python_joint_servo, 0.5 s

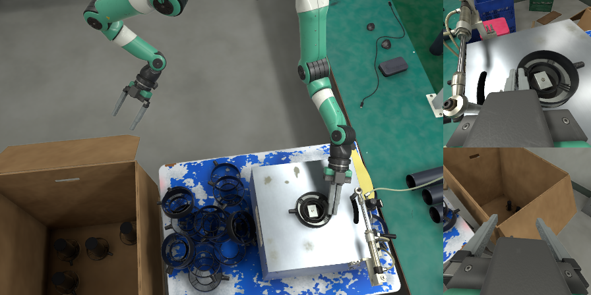R joints -61 -63 115 130 82 -48, 84 -431 930, 53 -62 -58, -76 -65 0, 80. L joints 10 18 68 35 -40 -44, 547 202 946, 79 -24 -57, -28 -96 0, 5. Torso joints 413. Base. Camera 890 -221 2257, -43 8 -90, 18 98 0
right.servo_j([-1.062, -1.101, 2.003, 2.260, 1.440, -0.837])
right.gripper.move(0.080)
left.servo_j([0.167, 0.322, 1.188, 0.610, -0.690, -0.763])
left.gripper.move(0.005)
torso.move(0.413)
base.move(0.000, 0.000, 0.000)

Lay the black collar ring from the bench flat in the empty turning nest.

right.servo_j([-1.064, -1.102, 2.005, 2.262, 1.442, -0.837])
left.servo_j([0.165, 0.327, 1.172, 0.624, -0.693, -0.792])
left.gripper.move(0.000)
